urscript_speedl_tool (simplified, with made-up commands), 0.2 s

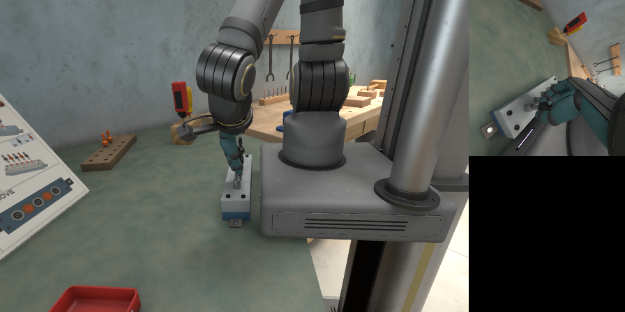R -3 210 431, 21 98 1, -17 2 99, 14, tips 12 25 104, 20 52 105, 6 52 105. Base. Camera 1167, -2 39 92, 100 4 0

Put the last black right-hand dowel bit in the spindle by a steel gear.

speedl(in_tool([0.001, 0.001, 0.003, 0.00, 0.00, 0.00]), a=5)
rq_move(253)
set_thumb([0.000, 0.000, 0.000])
set_index([0.000, 0.000, 0.000])
set_middle([0.000, 0.000, 0.000])
set_base([0.000, 0.000, 0.00])
